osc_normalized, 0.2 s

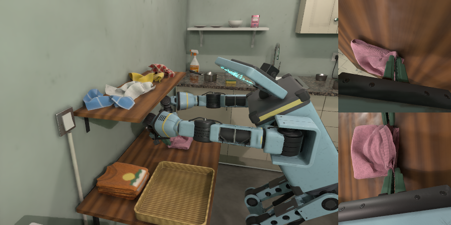R 644 -113 830, -33 46 -82, 94 16 -29, 4. L 634 18 827, -33 -46 -83, 95 -16 -28, 5. Base. Camera 321 1162 1491, 24 -90 -37, -97 -26 -1

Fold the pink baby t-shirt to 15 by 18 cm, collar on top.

[0.005, 0.000, 0.000, 0.000, 0.000, 0.000, 0.95, 0.000, 0.000, 0.000, 0.000, 0.000, 0.000, 0.92, 0.000, 0.000, 0.000]
